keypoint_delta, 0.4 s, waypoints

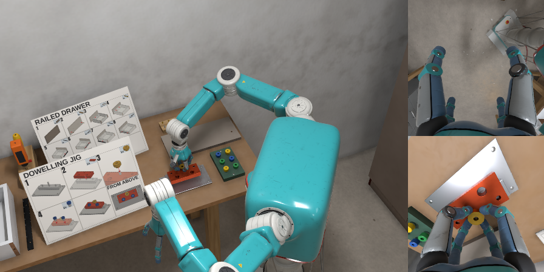R -162 1493 1326, 0 100 0, -49 0 87, 22, tips 0 -17 123, 18 0 123, 0 18 123, -18 0 123. L -166 1213 795, 0 100 0, 32 0 95, 126, tips 0 73 123, 73 0 123, 0 -73 123, -73 0 123. Base. Camera 1560, -3 70 71, 100 5 0

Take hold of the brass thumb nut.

R500499500468500512530500489t500511495i486499493m500486493r514499493 L500500500500499500500499500 B500500500
